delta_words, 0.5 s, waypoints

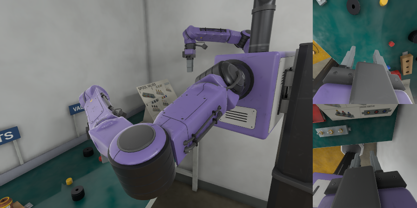R 209 71 993, 0 100 0, 41 0 91, 31. L -206 322 496, 1 100 1, -44 -1 90, 56. Base. Camera 419, -1 27 96, 100 5 0

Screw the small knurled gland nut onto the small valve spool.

R right 0 tipaway 0 L left 67 down 26 near 88 tipnear 1 ccw 1 B500500500
